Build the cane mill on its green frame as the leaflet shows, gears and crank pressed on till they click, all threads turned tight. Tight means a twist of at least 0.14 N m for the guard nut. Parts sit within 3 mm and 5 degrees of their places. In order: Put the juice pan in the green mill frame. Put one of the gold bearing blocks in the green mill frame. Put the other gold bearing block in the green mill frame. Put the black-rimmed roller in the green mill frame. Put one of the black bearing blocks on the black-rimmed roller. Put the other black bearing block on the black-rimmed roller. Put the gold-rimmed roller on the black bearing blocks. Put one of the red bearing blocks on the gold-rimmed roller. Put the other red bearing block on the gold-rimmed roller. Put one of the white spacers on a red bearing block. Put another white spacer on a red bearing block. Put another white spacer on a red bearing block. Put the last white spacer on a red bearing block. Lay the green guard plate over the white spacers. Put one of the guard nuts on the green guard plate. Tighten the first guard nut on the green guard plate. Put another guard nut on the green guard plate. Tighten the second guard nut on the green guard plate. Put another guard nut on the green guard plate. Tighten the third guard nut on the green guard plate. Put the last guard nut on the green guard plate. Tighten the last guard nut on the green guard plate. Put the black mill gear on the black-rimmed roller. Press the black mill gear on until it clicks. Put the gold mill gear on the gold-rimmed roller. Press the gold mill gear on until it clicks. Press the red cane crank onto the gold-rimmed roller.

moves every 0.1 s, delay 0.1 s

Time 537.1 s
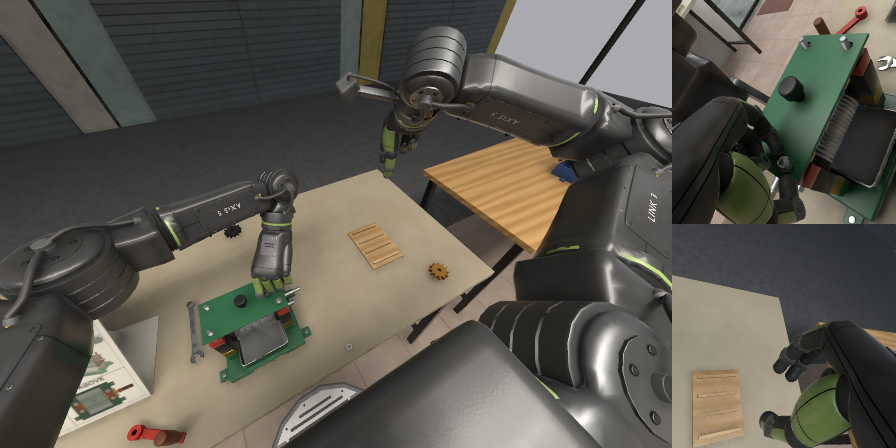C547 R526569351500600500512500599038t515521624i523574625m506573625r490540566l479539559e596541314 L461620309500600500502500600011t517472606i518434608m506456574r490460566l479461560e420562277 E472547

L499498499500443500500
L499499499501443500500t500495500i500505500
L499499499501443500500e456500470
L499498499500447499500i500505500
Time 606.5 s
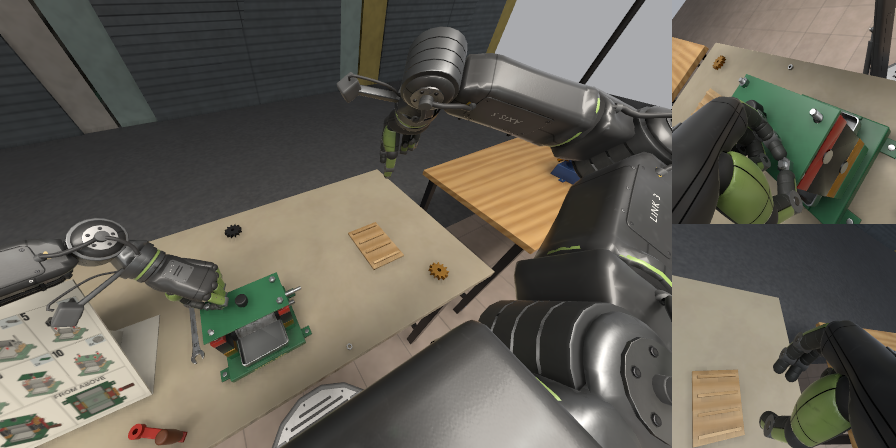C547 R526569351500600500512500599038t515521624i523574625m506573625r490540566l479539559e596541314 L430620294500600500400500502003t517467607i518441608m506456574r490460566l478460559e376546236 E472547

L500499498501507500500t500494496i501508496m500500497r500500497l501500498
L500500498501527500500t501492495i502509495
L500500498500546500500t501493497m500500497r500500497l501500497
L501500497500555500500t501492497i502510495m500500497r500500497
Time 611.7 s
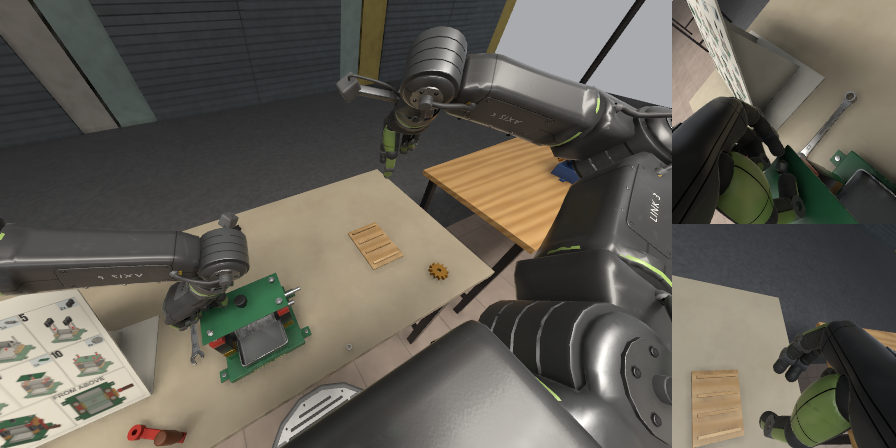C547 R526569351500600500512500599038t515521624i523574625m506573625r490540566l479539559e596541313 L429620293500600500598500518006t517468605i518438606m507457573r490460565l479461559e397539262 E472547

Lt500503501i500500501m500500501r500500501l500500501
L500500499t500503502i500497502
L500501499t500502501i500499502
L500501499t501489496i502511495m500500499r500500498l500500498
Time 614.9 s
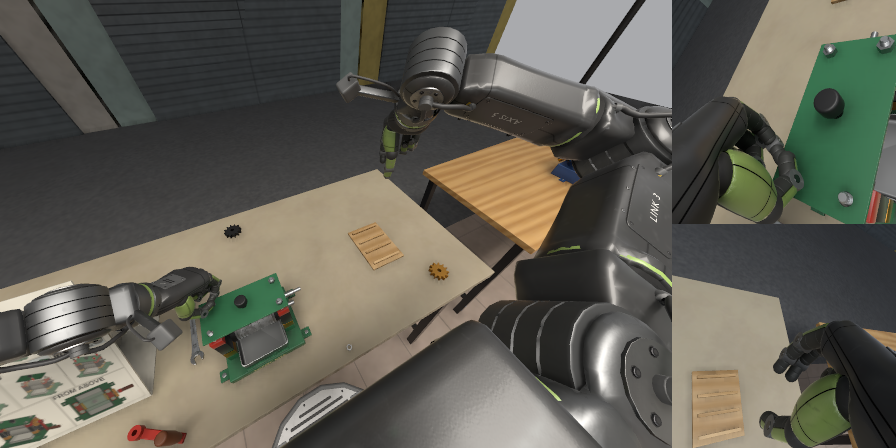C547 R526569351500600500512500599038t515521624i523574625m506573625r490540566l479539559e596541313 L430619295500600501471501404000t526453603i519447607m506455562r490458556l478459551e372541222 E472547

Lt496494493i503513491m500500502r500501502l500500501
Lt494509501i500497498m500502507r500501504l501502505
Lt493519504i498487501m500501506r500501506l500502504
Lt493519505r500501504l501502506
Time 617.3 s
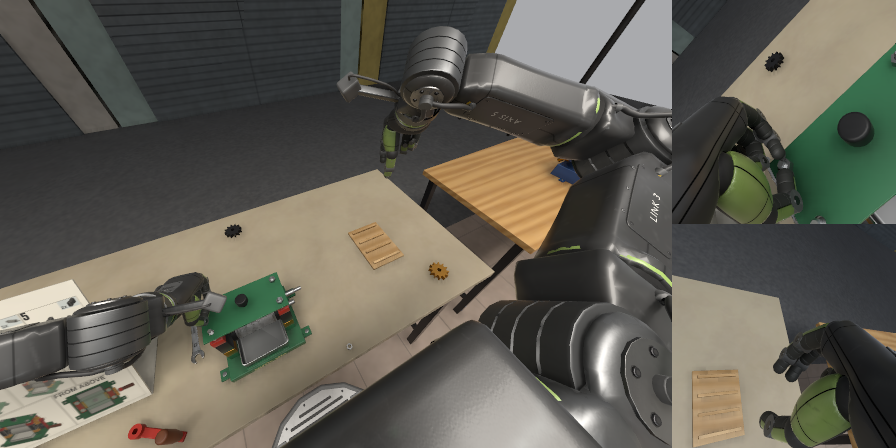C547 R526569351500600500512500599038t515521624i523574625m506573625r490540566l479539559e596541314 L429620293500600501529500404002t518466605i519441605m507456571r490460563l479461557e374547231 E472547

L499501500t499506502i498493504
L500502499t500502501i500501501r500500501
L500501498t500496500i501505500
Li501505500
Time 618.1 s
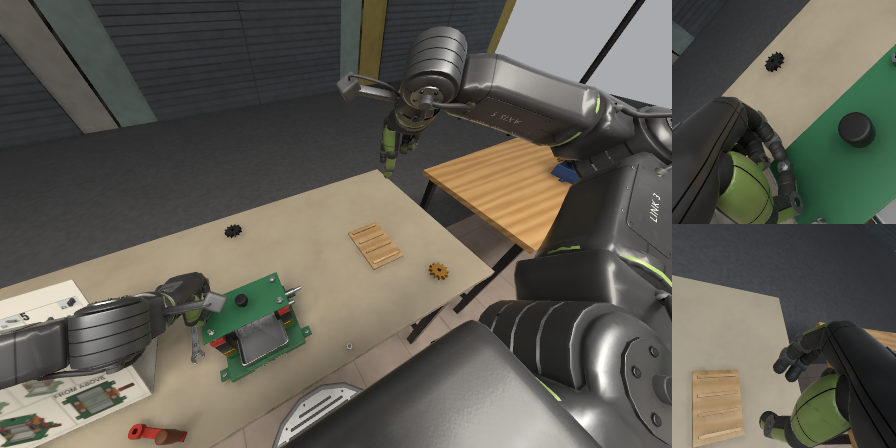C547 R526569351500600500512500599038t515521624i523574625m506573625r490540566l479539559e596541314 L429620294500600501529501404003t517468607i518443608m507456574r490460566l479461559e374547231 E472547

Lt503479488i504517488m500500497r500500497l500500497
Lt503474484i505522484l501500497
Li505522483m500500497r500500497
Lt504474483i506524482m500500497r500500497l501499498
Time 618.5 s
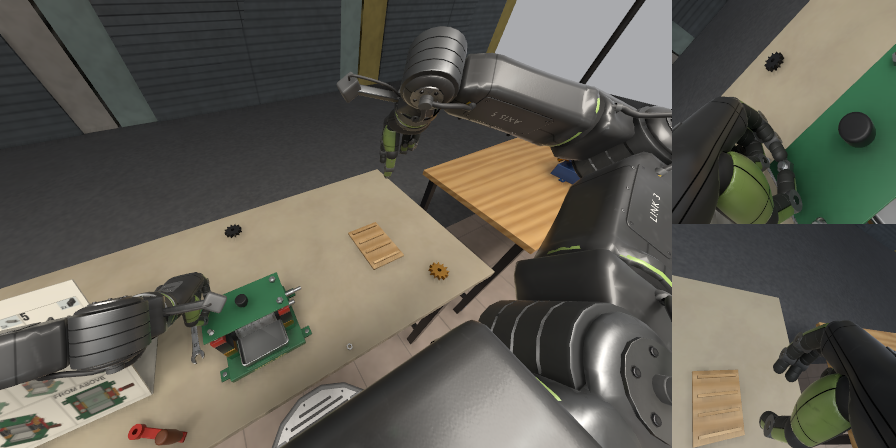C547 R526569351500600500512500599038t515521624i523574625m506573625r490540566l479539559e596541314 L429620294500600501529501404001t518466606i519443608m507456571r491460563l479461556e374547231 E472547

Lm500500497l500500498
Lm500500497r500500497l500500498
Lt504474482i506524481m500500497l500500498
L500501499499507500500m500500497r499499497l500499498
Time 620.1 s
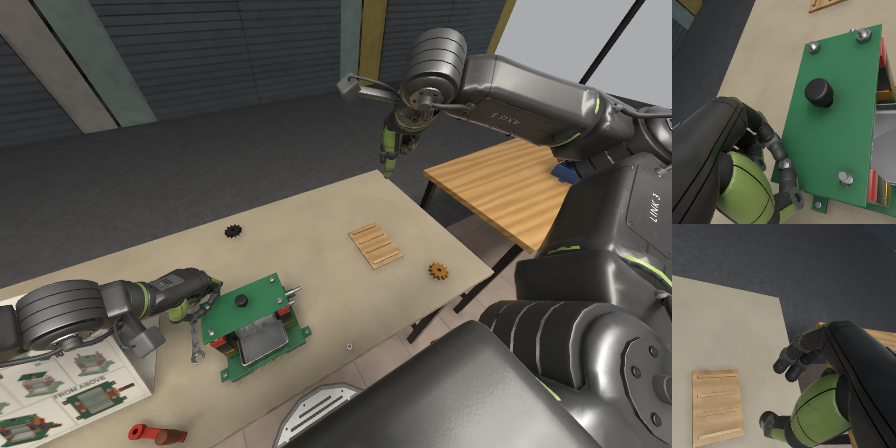C547 R526569351500600500512500599038t515521624i523574625m506573625r490540566l479539559e596541314 L429620294500600500459500409002t520466607i518443608m507455563r490457556l478458551e372542220 E472547

Lt500505502i499495500
Lt499508500i499491500m500501504r500500503l501502502
Lt498508500i499490500m500502507r500501503l500501503
Lt497507500i499492500m500502507r500501507l501502506
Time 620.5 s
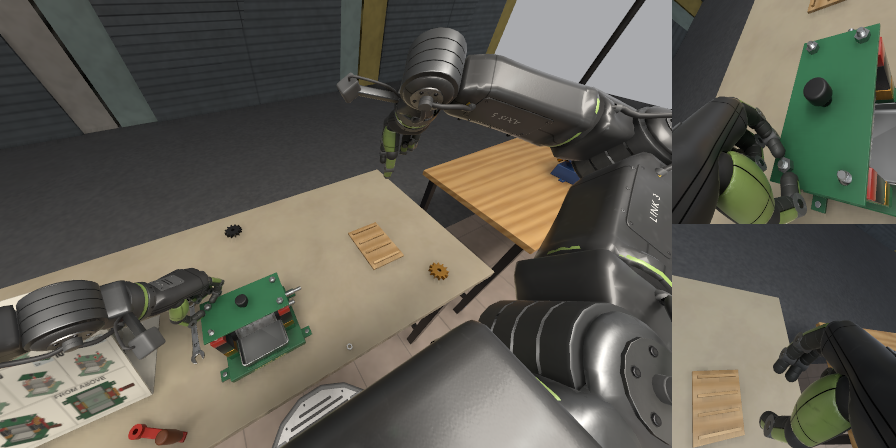C547 R526569351500600500512500599038t515521624i523574625m506573625r490540566l479539559e597541314 L429620294500600500459500409010t519472607i518436608m507456565r490458557l478459552e372542221 E472547

Lm499500506l500501504
Lt499499499i500500499m499499505r500501506l501501505
Lt501488496i502511496m500499501r500500502l500500502
Lt502478491i503519491m500500497r500500498l500500499
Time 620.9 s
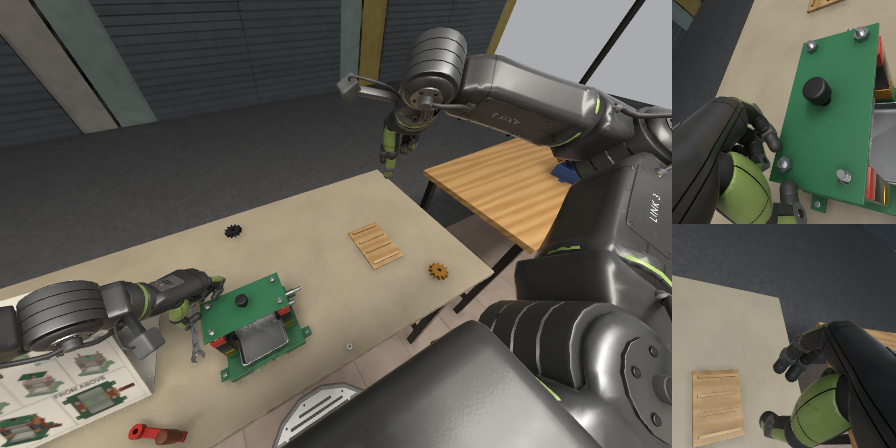C547 R526569351500600500512500599038t515521624i523574625m506573625r490540566l479539559e597541314 L429620294500600500459500409015t517475606i517432607m506457573r490460565l479461558e372542220 E472547

Lt503475489i504522488l501500497
Lt500506502i499493504m500500502r500500502l500500502
L501499499500488500500t500507502i499492505m500500502r500500502l500501503e497512498
L501499499500472500500t500509503i498491505m500500502r500500502l500500502
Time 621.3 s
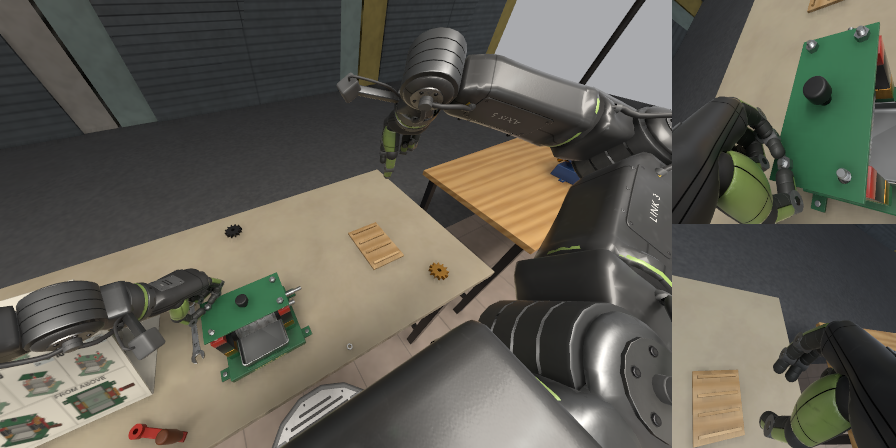C547 R526569351500600500512500599038t515521624i523574625m506573625r490540566l479539559e597541314 L429620294500600500461500408004t518467604i519439606m506457572r490460564l479461558e372542220 E472547

L500497499500462500500t500504502i499496502m500500502r500500501l500500501
L499498499500455501500t500500501i499497501
L499500499500448501500
L500500499500444500500i499500500e520509553
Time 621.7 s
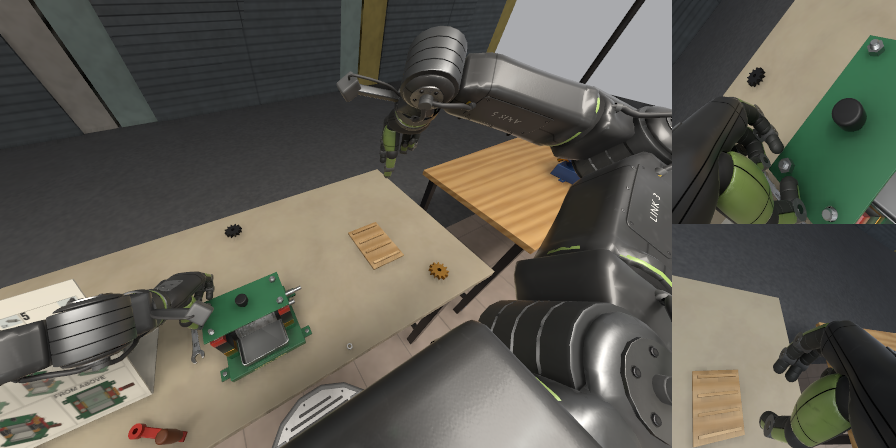C547 R526569351500600500512500599038t515521624i523574625m506573625r490540566l479539559e597541314 L429620294500600499521499402013t518473607i517433608m506457574r490460566l478461559e372549226 E472547

L501499499500447501500t500497500i500503500
L501498499500466502500t500494497i501507497m500500499l501500499
L500500498500487501500t500498499i501503499m500500501l501500500
L499500497t500493497i501508497m500500499r500500499l500500499
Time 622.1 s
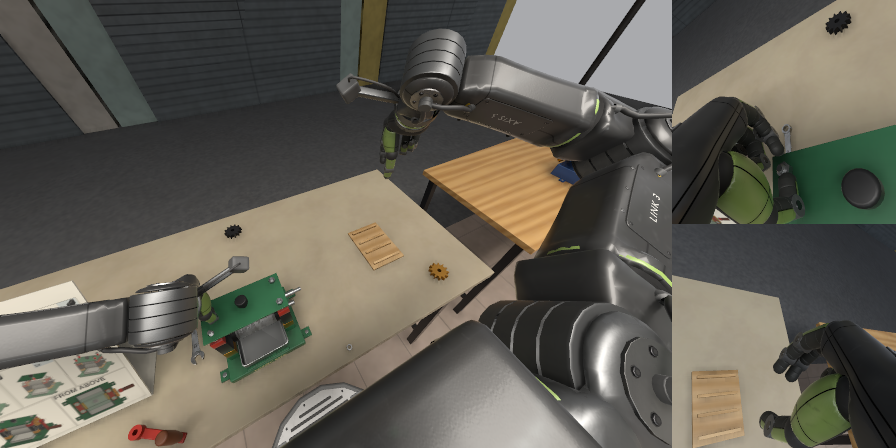C547 R526570351500600500512500599038t515521624i523574625m506573625r490540566l479539559e596541313 L429620293500600500574500433007t518469606i518437607m506457574r490460566l479461559e380554244 E472547

Lm500500497r500500497l500500498
Lt501496499i501504499
L499501500t499504501i499498502m500500502r500500502l500500501
Lt500495498i501505499m500500502r500500502l500500501
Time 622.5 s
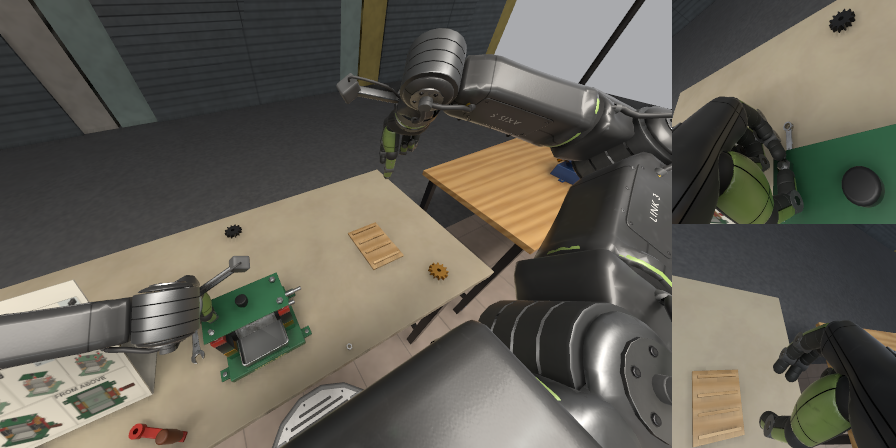C547 R526569351500600500512500599038t515521624i523574625m506573625r490540566l479539559e596541314 L429620293500600500574500433002t518467605i519442606m506457571r491460563l479461557e380554245 E472547

Lt501485493i502513493m500499499r499499499l500499499
Lt502485493m500500497r500500497l501500497
L499500499t502483492i500514492m500500497r500500497l501500497
Lt502483491m500500497r500500497l500500498
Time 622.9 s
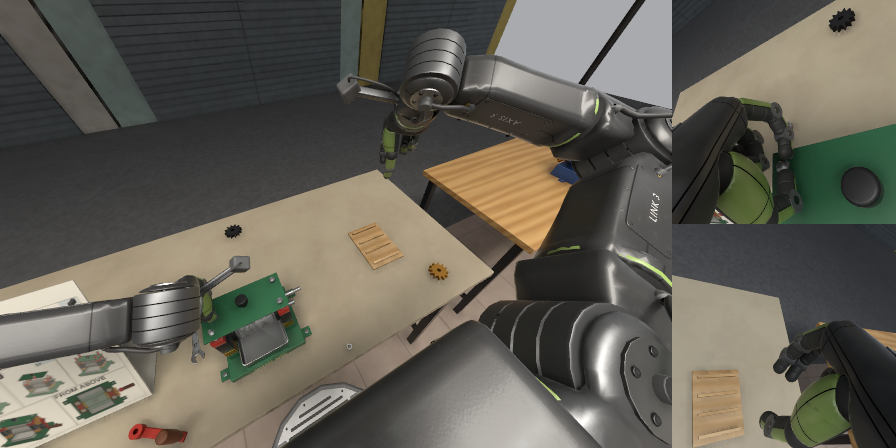C547 R526569351500600500512500599038t515521624i523574625m506573625r490540566l479539559e596541314 L429621293500600500574500433000t517466605i526445606m506457571r490460563l479461556e380554246 E472547

Lt503483491m500500497l500499498
Lt504482489i500516490m500500497r500499498
hold
Lt505481488i502516489m500499498r500499498l500499499
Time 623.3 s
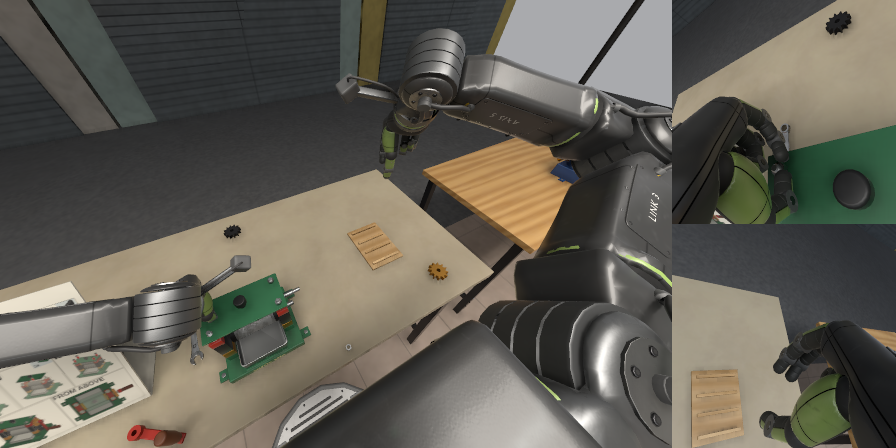C547 R526570351500600500512500599038t515521624i523574625m506573625r490540566l479539559e595541313 L429620293500600500574500433000t514465606i520444607m506457567r490459560l479460554e380554245 E472547

L494501496499508500500
L494501496499518501500t506480487i503517488l500500499
L494501496500524501500
L494502496500527500500t505478486i504518487m500500499r499499499l500500499
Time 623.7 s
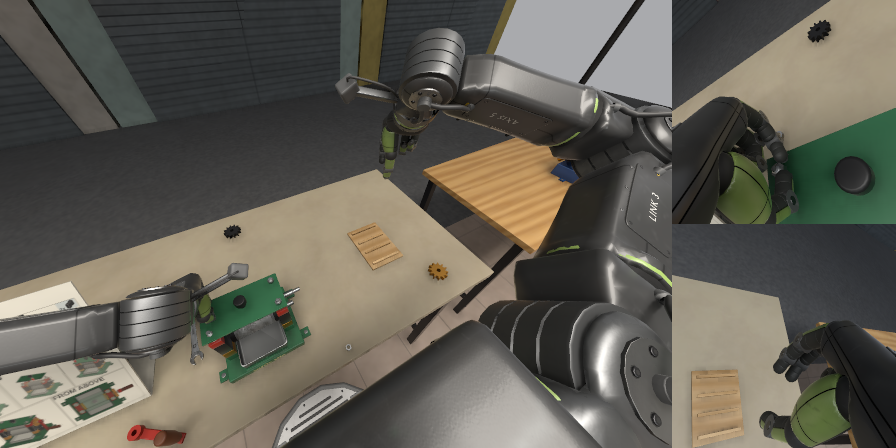C547 R526569351500600500512500599038t515521624i523574625m506573625r490540566l479539559e595541314 L429620294500600500561500421001t516466607i519444607m506456566r490458559l478459553e378553242 E472547

L494502496500528500500
L494502497500528500500t503477484i504519486m500500499r500499499
L494502497500523500500
L494501497500516500500
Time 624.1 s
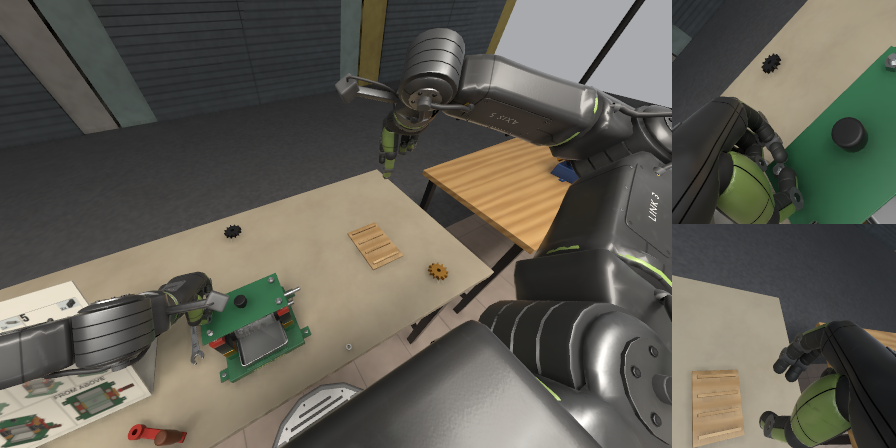C547 R526569351500600500512500599038t515521624i523574625m506573625r490540566l479539559e595541314 L429620294500600500524500403001t520465606i519444607m506456565r490457558l478459552e373551231 E472547

L494501497500509500500t500477484i504520485m500500499r500500499l500499499
Lt500481487i504517488l500500499
Lt499492496i501507496l501500500
L494501497500500501500t499501500i500499500m500500501r500500501l500501501
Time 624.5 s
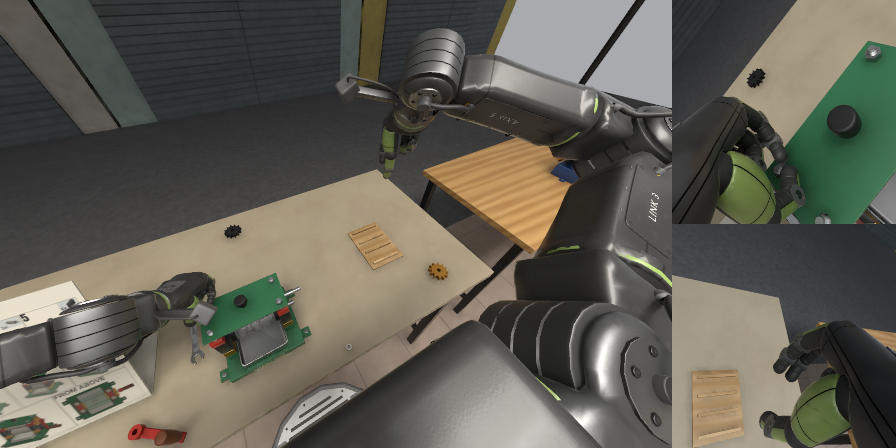C547 R526569351500600500512500599038t515521624i523574625m506573625r490540566l479539559e595541314 L429620294500600500512500401000t522464606i519444607m506456564r490457557l478459551e371550226 E472547

L494501497t499504500i500497500m500500501l500500501
Lt499506500i500495500
Lt497509501i499491500m500501504r500500502l500500502
Lt495508501i498491500m500500506l500500503
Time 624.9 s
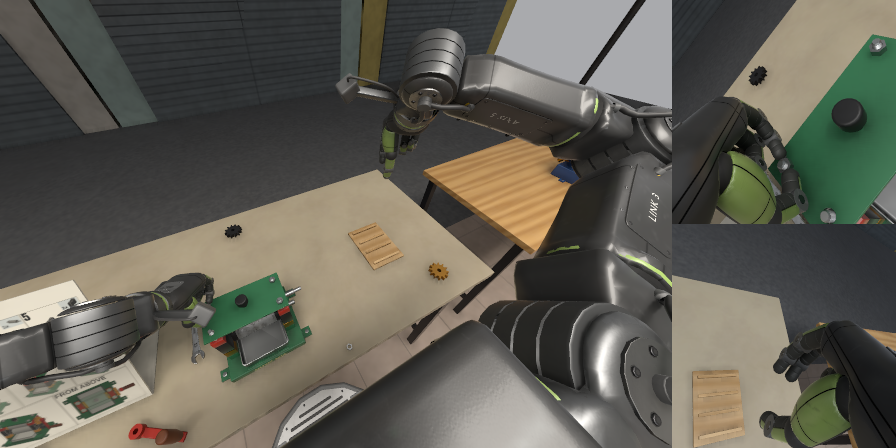C547 R526569351500600500512500599038t515521624i523574625m506573625r490540566l479539559e596541314 L428621294500600500512500401006t521469606i519440607m506456565r490457558l478459553e372550226 E472547

Lt495506501i498492501m500501507r500503504l501502505
Lt496504500m500500505r500502504l501501503
Lt499498499i500501500m500500504r500501506l501501504
Lt501487496i502511496m500499500r500500502l501500501
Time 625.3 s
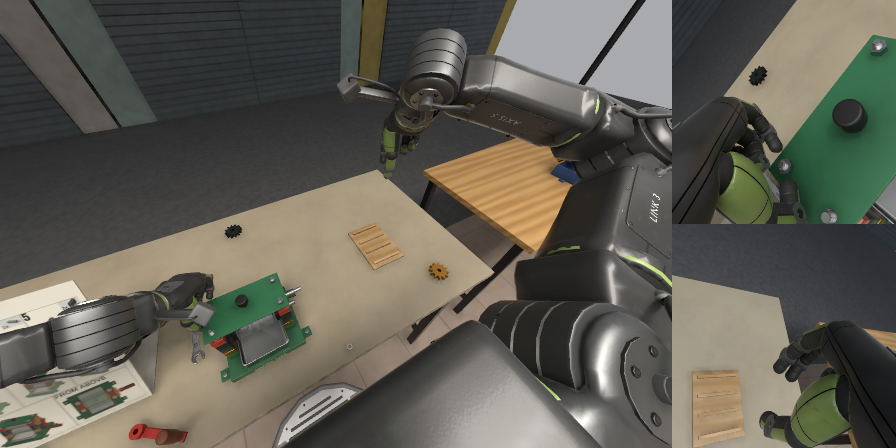C547 R526569351500600500512500599038t515521624i523574625m506573625r490540566l479539559e596541314 L429621294500600500512500401016t516476606i517431607m506457572r490460563l478460557e372550226 E472547

Lt503477491i504520490m500500497r500499498l500500498
Lt504476489i505521488r500500497l501500497
L500499500501498500500t500506503i498493504m500500502r500500502l500500502
L500498499500485500500t501507503i498492505m500500502r500501503l500501503e505500514
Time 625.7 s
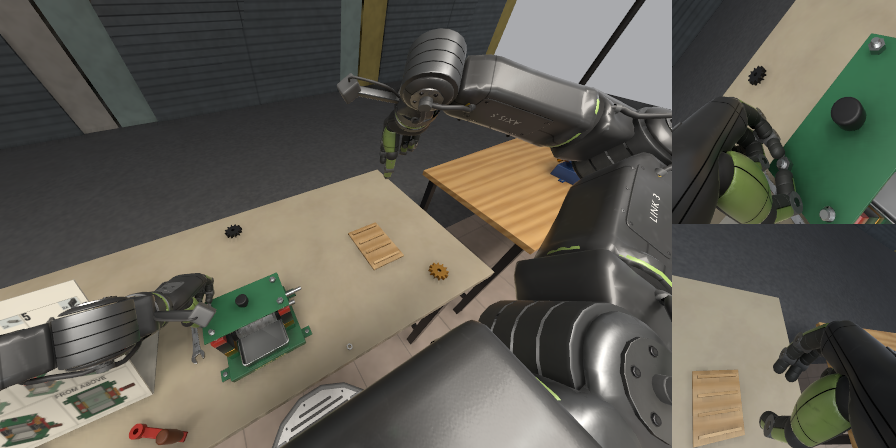C547 R526569351500600500512500599038t515521624i523574625m506573625r490540566l479539559e597541314 L429621293500600500512500401003t517466604i519440604m506456570r490459562l479460556e372550226 E472547

L500498499500469500500t501509502i498490504m500500502l500500502
L500498498500461500500t500504501i499496502m500500502r500500501l500500501
L500499498500461500500t500498500i500501501
L500499499500474501500t500493498i501508497m499500500l500500499
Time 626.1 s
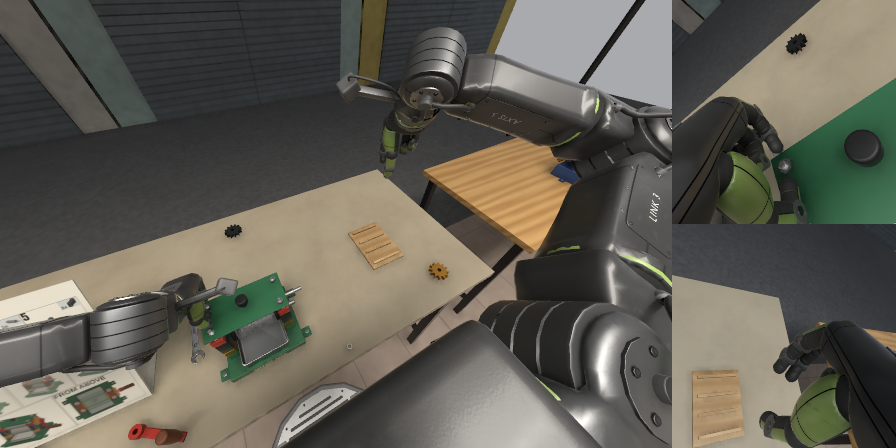C547 R526569351500600500512500599038t515521624i523574625m506573625r490540566l479539559e596541314 L429620293500600500554500416014t517474607i517432609m506456574r490460565l479461559e375552235 E472547

L501499498500490501500t501485493i503516491m500500497r500500498l500500498
Lt502478488i505523485r500500497l501500497
L499499498i504516490m500500497
Lt502484492i503513494m500500497r500500497l501499497
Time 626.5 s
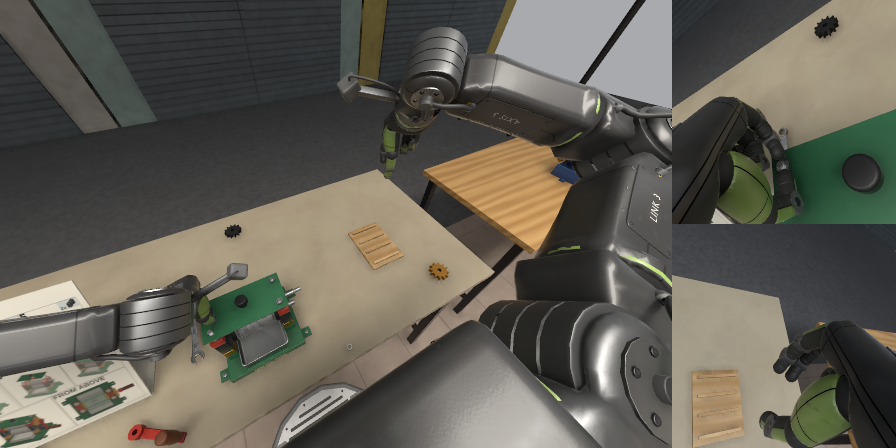C547 R526569351500600500512500599038t515521624i523574625m506573625r490540566l479539559e596541314 L429620293500600500567500426003t518467605i519441605m506456571r490460563l479461557e379554242 E472547

L498501499t502485493i503512494m500500497r500500497
Lt503480488i504517489m500500497l500500498
Lt503479486i503519487m500500497r500500497l500500498
Lt502477485i499521486m500500497l500500498
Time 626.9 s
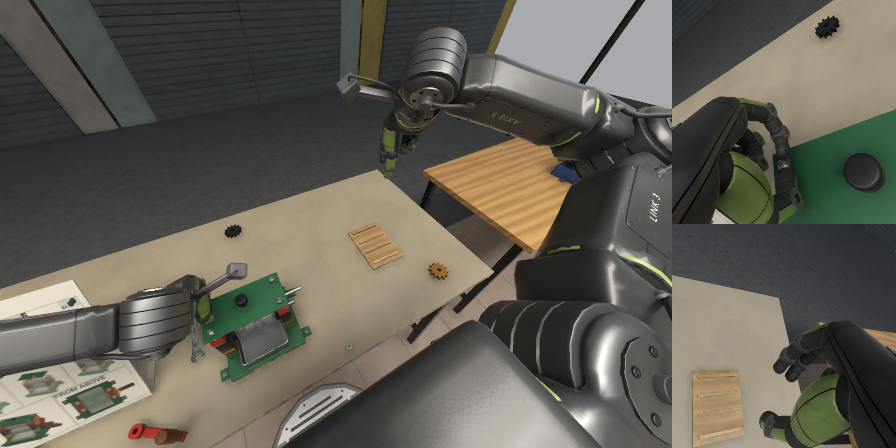C547 R526569351500600500512500599038t515521624i523574625m506573625r490540566l479539559e596541314 L429620293500600500567501426001t518465605i522441606m506456568r491460560l479460554e379553243 E472547

Lt504476484i503522485m500500497r499499497l500499498
Lm500500497l500499498
hold
L497502498500501500500t505475483m500499499r500499499l500499499
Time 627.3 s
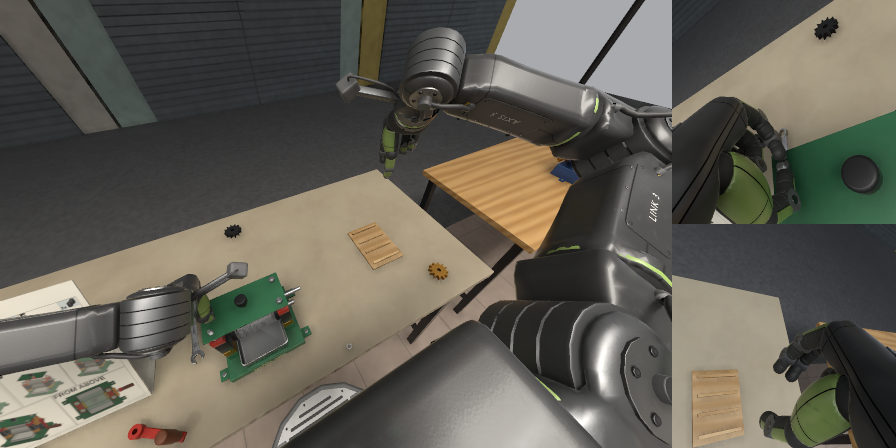C547 R526569351500600500512500599038t515521624i523574625m506573625r490540566l479539559e596541314 L429620293500600500567501426001t517466606i519441606m506456564r490459557l479459552e378553243 E472547

L497503498500509500500
L497503499500518500500
L498503499499527500500r500498499
L498503499500532500500e488493470
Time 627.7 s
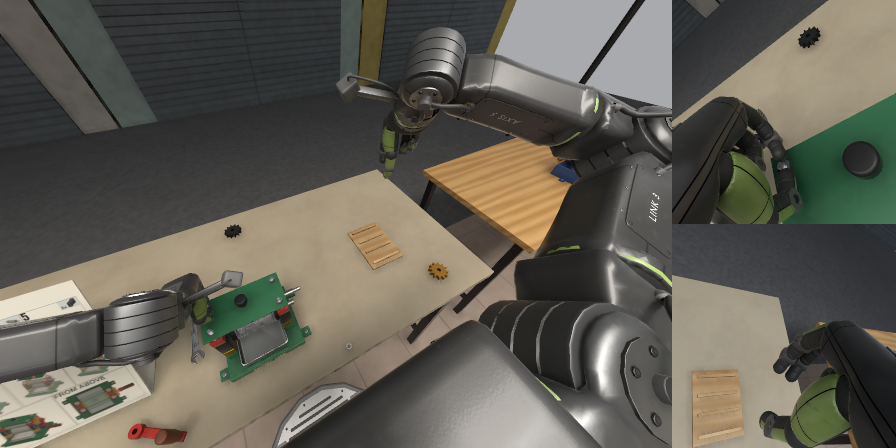C547 R526569351500600500512500599038t515521624i523574625m506573625r490540566l479539559e596541314 L429620293500600500553500415002t519466606i519441607m506455563r490458556l478458551e376553239 E472547

L498503499500527500500
L499503499500518500500
L500503499500510500500
L500503499500505500500t499479487i504519487
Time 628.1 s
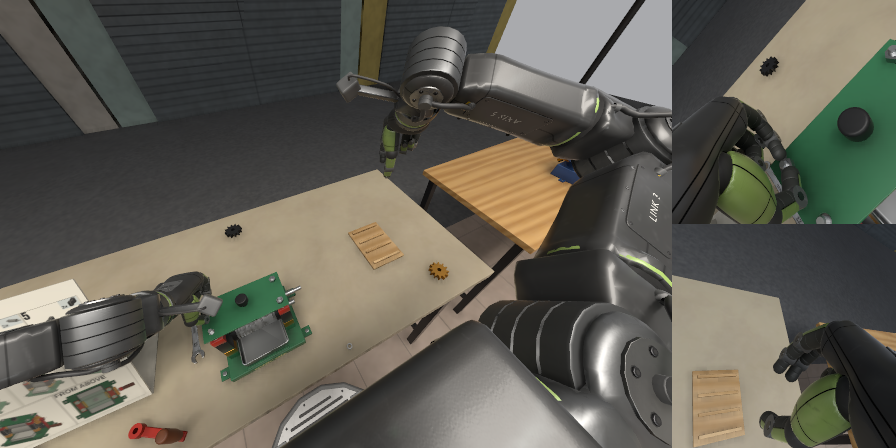C547 R526569352500600500512500599038t515521624i523574625m506573625r490540566l479539559e596541314 L429619294500600500522500402002t523466606i518441607m506455563r490457556l478458551e373549229 E472547

Lt499491496i502508496
Lt499501500i500499500
Lt499503500i499497500
Lt500505500i499495500
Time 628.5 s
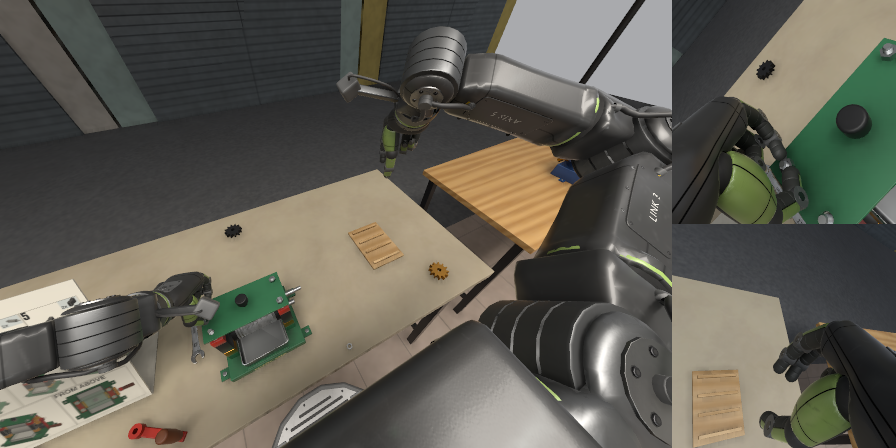C547 R526569352500600500512500599038t515521624i523574625m506573625r490540566l479539559e596541314 L429620294500600500519500402003t523467606i519441607m506455563r490457556l478458551e372549228 E472547

Lt498507502i499493501m500501505r500501502l500501501
Lt496506501m500502507r500502506l501502505
Lt494504501i499496501m500501507r500502504l500501504
Lt494503500i499497501m500500506r500503504l500501503
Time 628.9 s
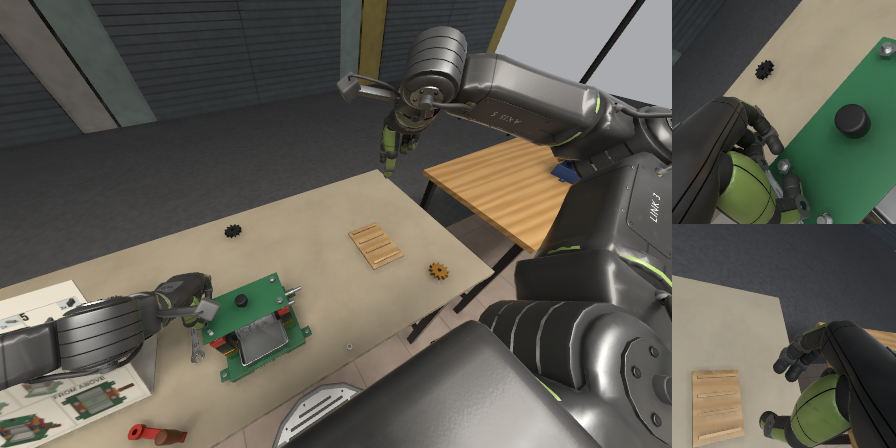C547 R526569351500600500512500599038t515521624i523574625m506573625r490540566l479539559e596541314 L429620293500600500519500402012t520473606i518434607m506457569r490459560l479460554e373550227 E472547

Lr500502504l501502503
Lt499498499i500502499r500500505l501501504
Lt502491497i501508497m500500499r500499501l501500501
Lt503485494i502514494m500500497r500499498l500499498
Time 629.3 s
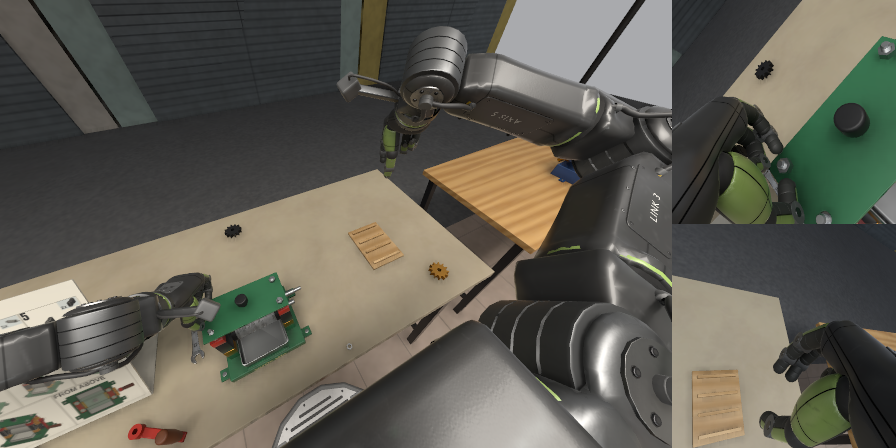C547 R526569351500600500512500599038t515521624i523574625m506573625r490540566l479539559e596541314 L429620293500600500519500402012t516473606i518434607m506457573r490460565l479461558e372550228 E472547

Lt503485494i503513494m500500497l501500497
Lt501505502i499493503m500500502r500500502l500500502
Lt500507503i498492504m500500502r500500502
L501499499t500508503i498491504m500499503r500500502
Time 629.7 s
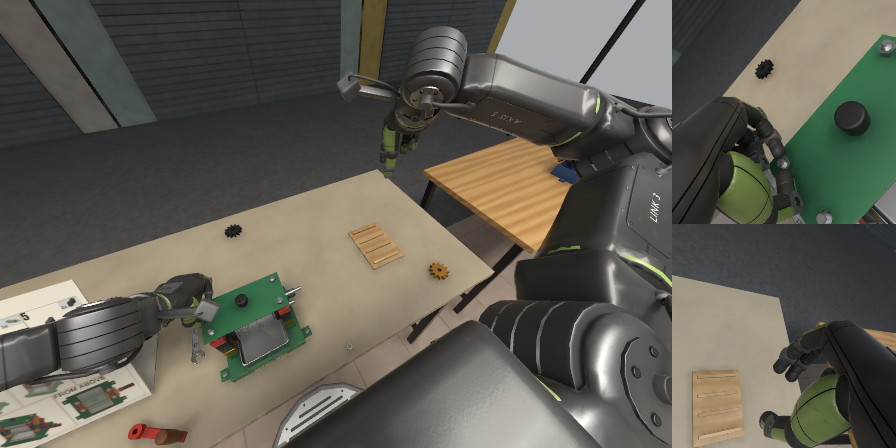C547 R526569351500600500512500599038t515521624i523574625m506573625r490540566l479539559e597541314 L429620293500600500519500402005t518468605i519438606m506457572r490460564l479461557e373550227 E472547

L501499499t500503501r500500502
Li499497501l500500501
Li499498501m500500501
Lt500499500
L500496498t499501500i499497501
L500487498
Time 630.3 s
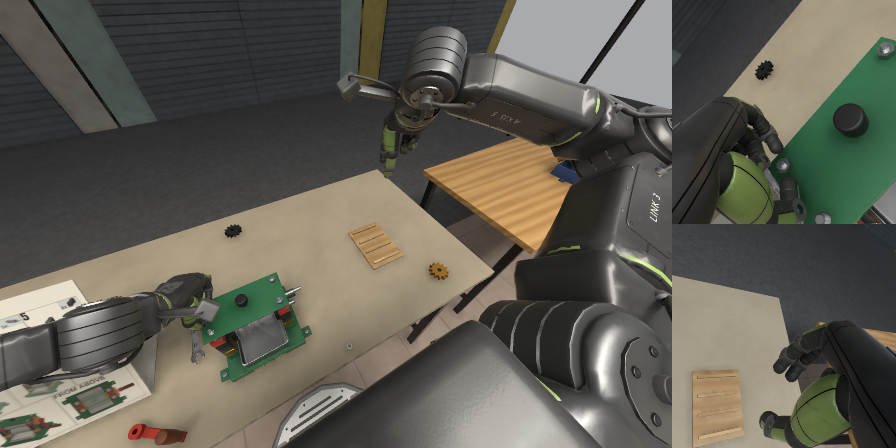C547 R526569351500600500512500599038t515521624i523574625m506573625r490540566l479539559e596541314 L429620293500600500519500402013t518473606i517433608m506456574r490460566l479461560e372550228 E472547

L499477499i500499500
L499470499i500502499
L500470499
L500477499
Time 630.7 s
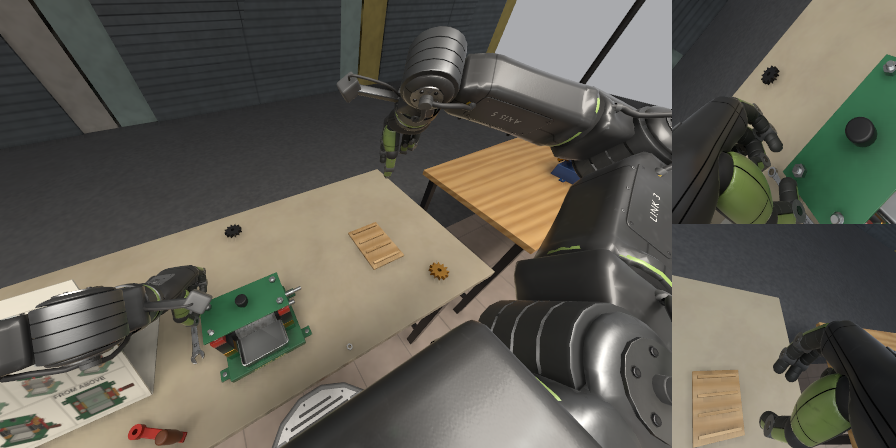C547 R526569351500600500512500599038t515521624i523574625m506573625r490540566l479539559e597541314 L429611293500600500519500402015t517474606i517431608m506456574r490460566l479461560e373545225 E472547

L500485499i500501500
L500493499t501499500
hold
hold
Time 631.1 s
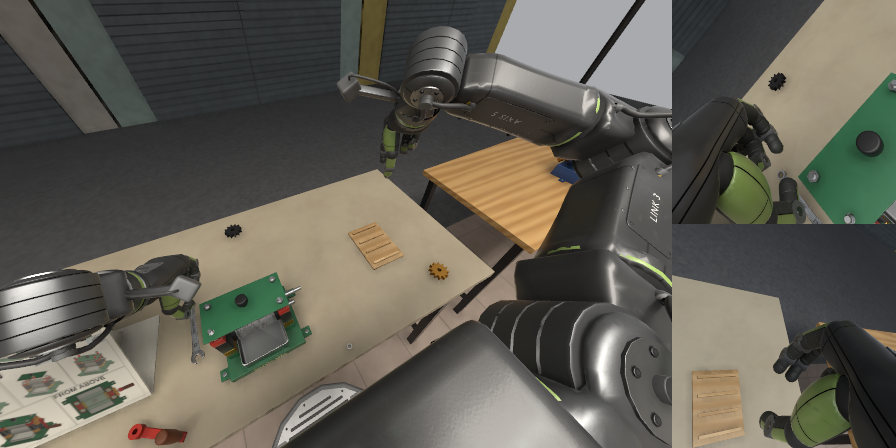C547 R526569351500600500512500599038t515521624i523574625m506573625r490540566l479539559e596541314 L429604293500600500519500402014t517474606i517433608m506456574r490460566l479461560e373541224 E472547

hold
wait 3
B498498500
B490490500
L501499498 B479479500
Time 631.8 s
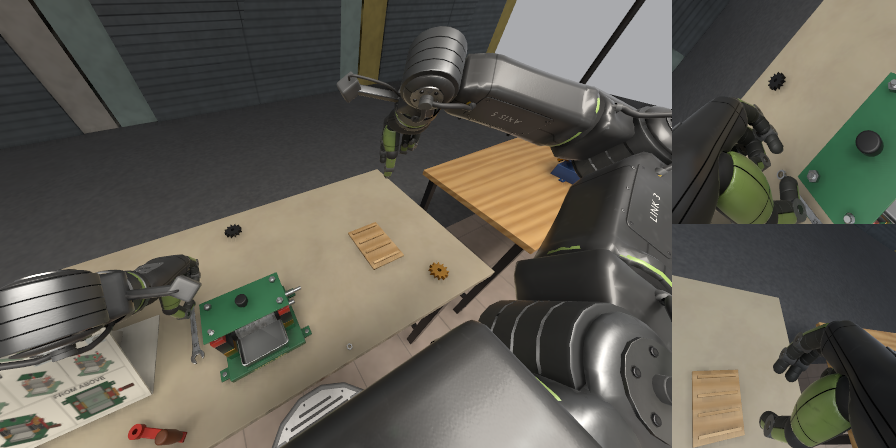C547 R526569351500600500512500599038t515521624i523574625m506573625r490540566l479539559e597541314 L429605293500600500519500402013t517473606i517433608m506456574r490460566l479461560e373541224 E472547

B470469500
B464462500
B462460501
B465464501
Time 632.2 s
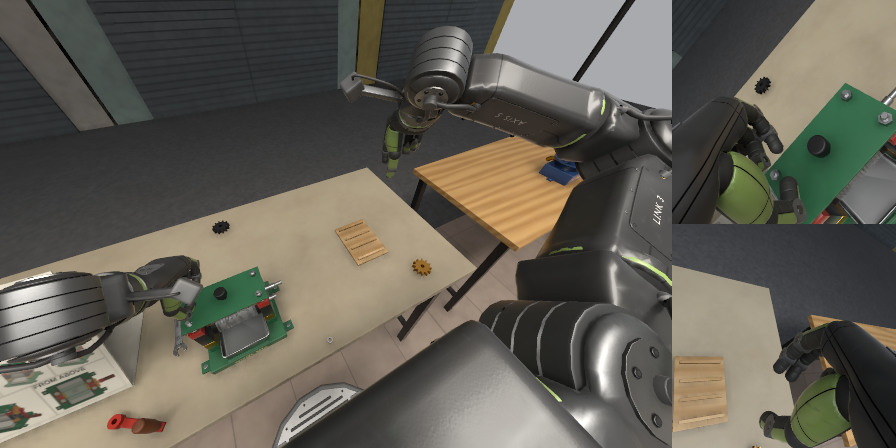C547 R528569351500600500512500599038t515521624i523574625m506573625r490540566l479539559e599542313 L430605292500600500519500402013t517473606i517433608m506456574r490460566l479461560e374541224 E472547

B473472500
B483482500
hold
hold
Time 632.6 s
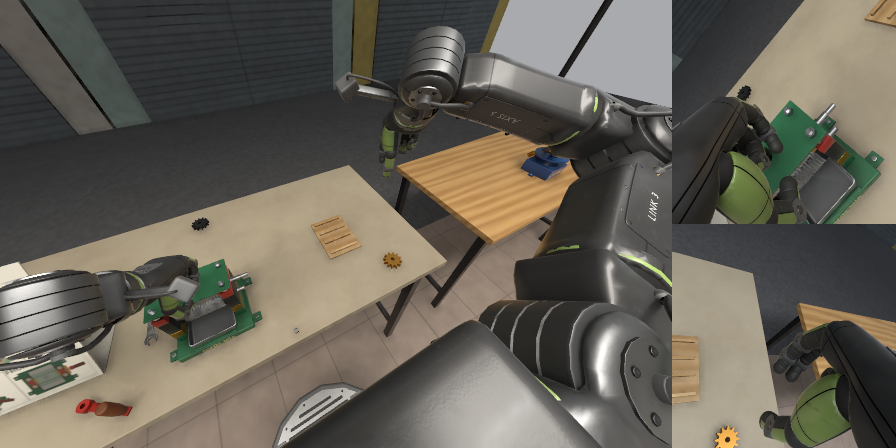C547 R525569351499600500512500599038t515521624i523574625m506573625r490540566l479539559e593541315 L428604293499600500519501402013t517473606i517433608m506456574r490460566l479461560e370541224 E472547

hold
hold
hold
hold
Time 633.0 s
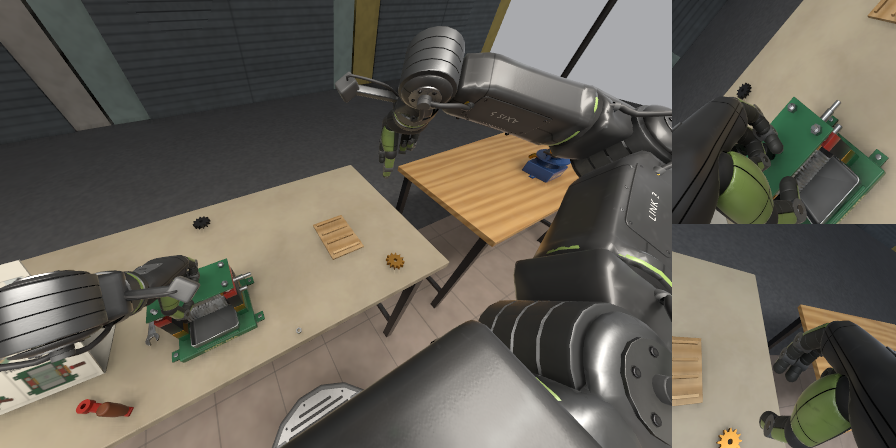C547 R526569351501600500512500599038t515521624i523574625m506573625r490540566l479539559e598541314 L429605293501600500519500402013t517473606i517433608m506456574r490460566l479461560e374541224 E472547

hold
hold
hold
hold
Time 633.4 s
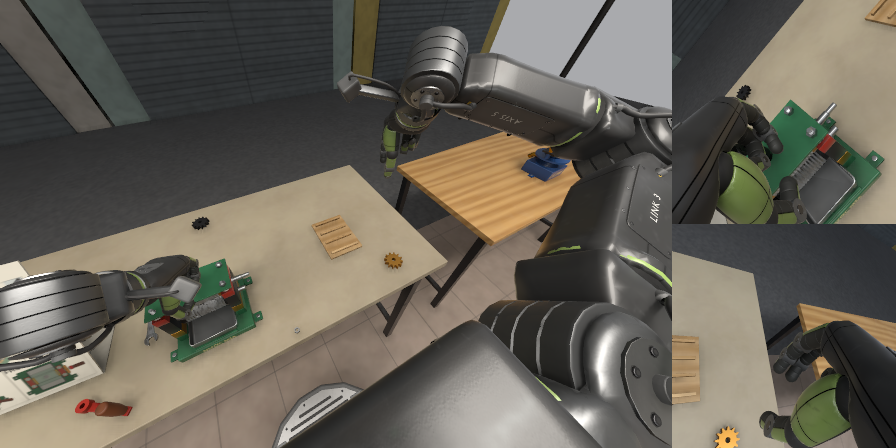C547 R526569351500600500512500599038t515521624i523574625m506573625r490540566l479540559e596541314 L429605293500600500519500402013t517473606i517433608m506456574r490460566l479461560e372541224 E472547

L512509498500493500500
L526519497500486500500
L537527497500480500500
L543533497500476500500
